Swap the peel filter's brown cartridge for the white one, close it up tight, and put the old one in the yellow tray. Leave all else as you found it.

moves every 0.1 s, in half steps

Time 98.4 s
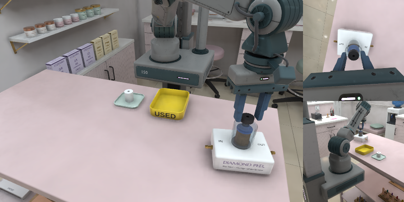C533 R554578350500600500400500500039e510513426

R501500501501612501500
R500502500500616500500
R500500500500616500500
R499500501500616500500
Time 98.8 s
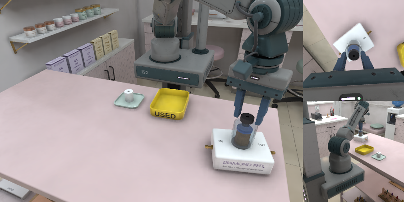C533 R554579350500600500431500572039e513511427

R500500500500616500500
R500500500500616500500
R500500500501616499500
R500500500501616499500
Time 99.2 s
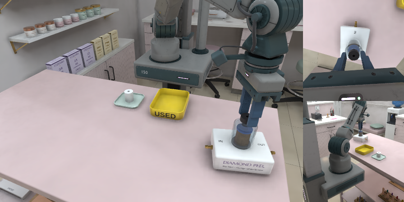C533 R554579350500600500506500600039e517508428

R500500503501616501500
R500500503501616501500
R500500500500616500500
R499500499500616500500
